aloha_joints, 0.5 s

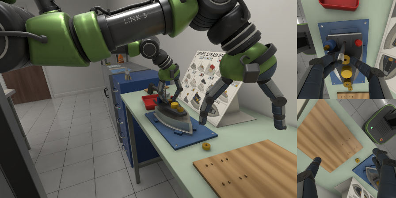R joints 11 0 102 -20 -67 -149, 507 -342 174, 0 0 -100, -76 65 0, 126, tips 0 -73 145, 12 71 147, -12 72 147. L joints -26 8 80 -14 -49 -158, 534 18 99, 0 0 -100, 99 -17 0, 15, tips 0 15 145, 12 -16 146, -12 -17 146. Torso joints 820. Base. Camera 235 -558 344, 31 89 -35, 93 -35 -8
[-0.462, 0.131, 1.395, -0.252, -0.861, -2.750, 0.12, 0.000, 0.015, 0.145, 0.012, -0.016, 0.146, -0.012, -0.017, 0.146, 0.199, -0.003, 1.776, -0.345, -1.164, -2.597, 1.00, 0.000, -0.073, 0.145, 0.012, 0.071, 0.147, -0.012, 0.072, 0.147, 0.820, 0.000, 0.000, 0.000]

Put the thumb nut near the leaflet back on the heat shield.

[-0.457, 0.132, 1.400, -0.234, -0.866, -2.766, 0.15, 0.000, 0.018, 0.145, 0.012, -0.019, 0.146, -0.012, -0.019, 0.146, 0.199, -0.002, 1.776, -0.345, -1.164, -2.597, 1.00, 0.000, -0.073, 0.145, 0.012, 0.071, 0.147, -0.012, 0.071, 0.147, 0.820, 0.000, 0.000, 0.000]
